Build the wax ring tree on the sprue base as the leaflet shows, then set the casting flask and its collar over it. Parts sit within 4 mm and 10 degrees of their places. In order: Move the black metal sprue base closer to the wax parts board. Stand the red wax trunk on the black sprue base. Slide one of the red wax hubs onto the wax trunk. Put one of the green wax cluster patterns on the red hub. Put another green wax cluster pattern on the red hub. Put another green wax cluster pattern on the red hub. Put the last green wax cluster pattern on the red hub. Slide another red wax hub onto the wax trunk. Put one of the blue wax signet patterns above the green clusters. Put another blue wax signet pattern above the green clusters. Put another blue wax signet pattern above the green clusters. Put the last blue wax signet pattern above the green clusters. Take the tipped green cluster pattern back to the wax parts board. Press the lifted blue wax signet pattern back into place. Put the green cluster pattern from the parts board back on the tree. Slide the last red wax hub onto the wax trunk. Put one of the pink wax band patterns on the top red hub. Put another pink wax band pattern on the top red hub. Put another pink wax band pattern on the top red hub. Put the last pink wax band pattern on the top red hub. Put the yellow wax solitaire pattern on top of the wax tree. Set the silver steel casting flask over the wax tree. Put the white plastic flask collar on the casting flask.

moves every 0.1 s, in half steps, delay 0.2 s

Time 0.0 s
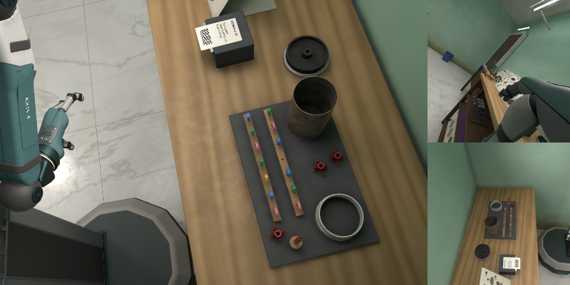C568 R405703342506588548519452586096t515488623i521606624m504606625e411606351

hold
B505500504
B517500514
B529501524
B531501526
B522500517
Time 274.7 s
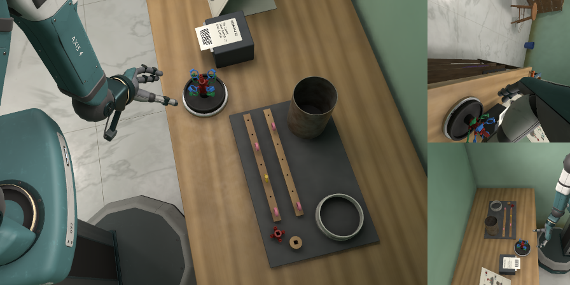C568 R459704363574565518454529584096t515490623i524605624m507604626e437570334

Rm500501500
Rt503501500i498502499m498496500
Ri498499500
Rt503501501i500496502m498496501
Rt502501501i502496502m498497501
Rt502501501i502496502m498497501
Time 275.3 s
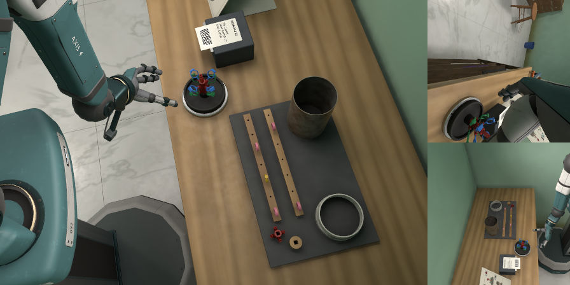C568 R459704363574565518454529584096t518489623i522602625m505602625e437570334

Rt503499500i502496502m498496501
Rt503497499i501496501
Rt503497499i500496501m499496500
Rt503498499i500496501m500496500
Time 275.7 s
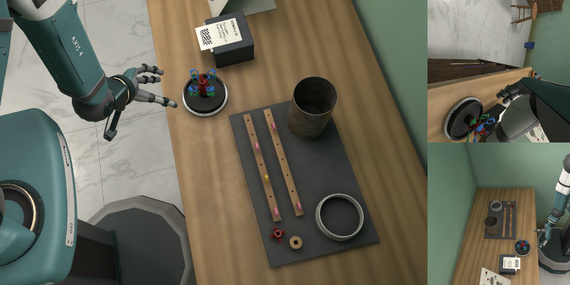C568 R459704363574565518454529584094t521489624i525598627m502598627e437570334

Ri500496501
Rt502500500i500496501m500498501
Rt501501501i500496501m500498501
Rt501501501i499496501m500498501
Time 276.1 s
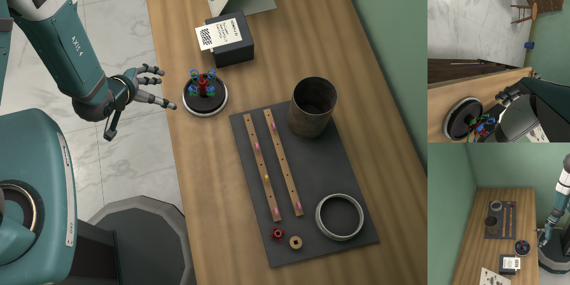C568 R459704363574565518454529584091t523487623i525593628m502595627e437570334

R500498500t502500500i499496500m500497500
R502490500500504504500t503499500i499496501m500497501
R504482500501510508500i500496500m500497500
R510478501503518514500t503499499i500496500m500497500
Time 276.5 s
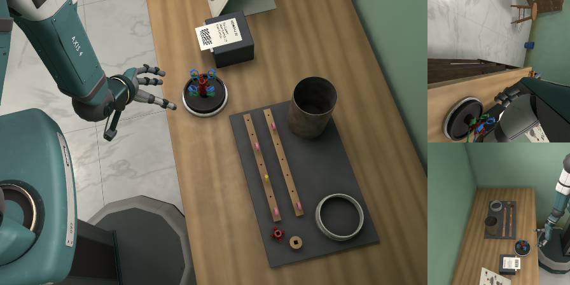C568 R459703363573566517455529584086t525487623i524586629m502592628e437569333

R514480499505524518500t503499500i500496500m500496500
R516484501504528522500i500496500
R514486501504530522500t502501500i500496500
R516488499504530522500t503500500i500496500m500497500
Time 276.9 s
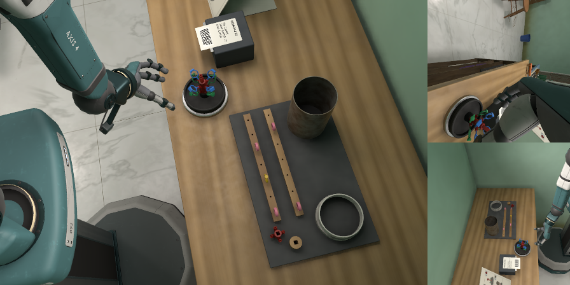C568 R462699363566575508466521592084t529486622i523582629m502587628e436564327

R516490499504530522500i499496500
R516492499504530522500t502500500i499496500m500497500
R516494499504530522500t503500500i499496500m500497501
R516496497505530520500i500496500
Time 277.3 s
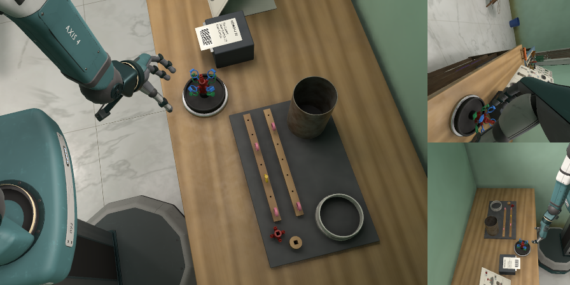C568 R464698362553585497485513598079t532486622i523577629m502585628e437560323

R518496497505532520500t504500499i500496499m500497500
R518496497505532520500t505500500i500496500m501496500
R516498497503532520500t503500500i500496500
R518500497503532520500t502501500i500496499m500497500
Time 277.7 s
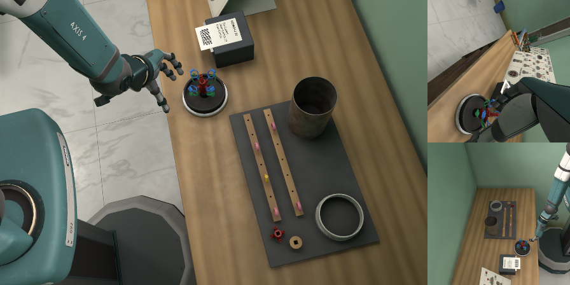C568 R467697362539592490503510599075t535487622i523572628m502582629e438559320

R518500497503532520500t503501500i499496499m500497500
R518502497503532518500t503500500i499496500m500497500
R518502497505532518500t501499500i499496500m500497500
R516502495503532518500t502499499i500496499m500497500
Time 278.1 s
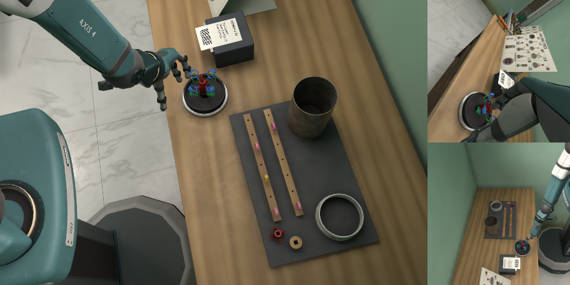C568 R470697361521597485526510596070t539487622i522567628m503578629e440559319

R518502495503532518500t503499499i500496499m500497500
R518504495503532518500i500496499m500497500
R518506495503534518500t502500500i500496499m500497500
R518506495503534516500t503500500i500496499m500496500
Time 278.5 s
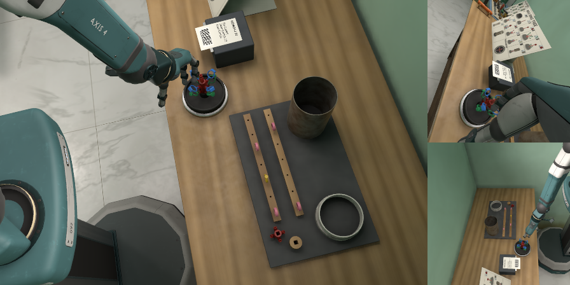C568 R473698361503599484547513587067t542486621i522563627m503574629e443560318

R518506495503532516500i500496499
R517506493501532516500t504500499i499496499m500496499
R519508493501534516500t505500499m500496499
R519508493501534516500m500496499
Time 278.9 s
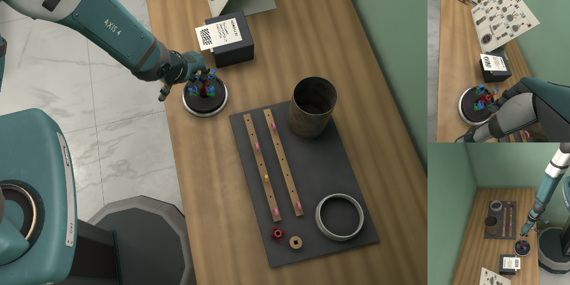C568 R476699360487598486565519574063t545486620i522558626m503570629e446561318

R518508495501534514500t503500499
R517508493501534514500t504500499m501497499
R517508493501534514500m501497499
R516510495501534514500
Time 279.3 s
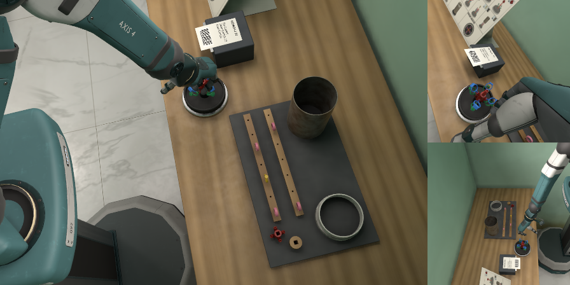C568 R479701359470595494580528552059t550486618i521555625m503566627e449563318

R518510495501536514500t503501499m500497500
R517510493501536514500
R517508493499534512500m500497500
R516508495499534512500t501501500m500497499
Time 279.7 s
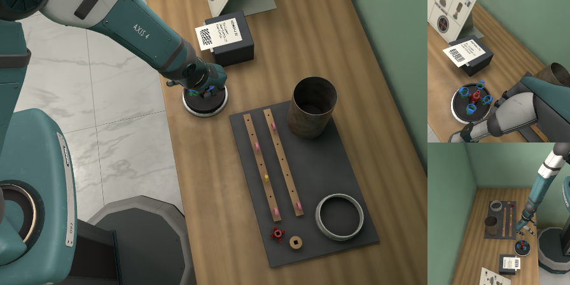C568 R482703359461592502587536533057t553487618i521555625m504563627e452565318

R516510495499536512500t501501500m500497499
R514512495499536512500m500497499
R514510495499536512500t501501500m500497499
R514510495499536512500m500497499
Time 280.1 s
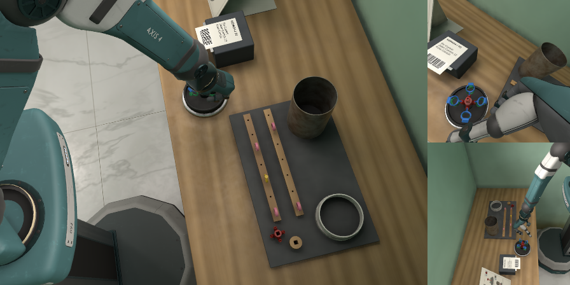C568 R485705358454588513589545509055t555488617i521555625m504559626e455568318

R514510495499536510500
R514508497499534510500t501500500
R512510497497534510500m500499500
R512510497497536510500t502500499
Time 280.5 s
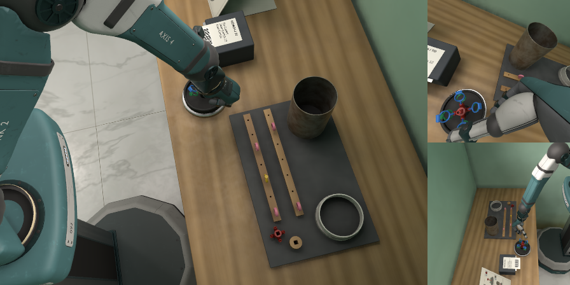C568 R488707358452584525584552485053t556488617i521555625m504556625e458570318

R512510497497536510500t503499499
R512510499497536510500
R510512499495536510500
R510512501495536508500t501500499
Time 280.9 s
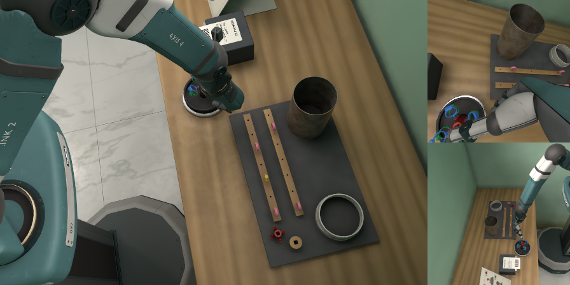C568 R491710358455581538571558460053t559487616i521555625m504556625e460573319

R510512501495536508500
R508512503496530506500t501500500
R504512504498524504500t501501500
R500512506498518504500t501501500
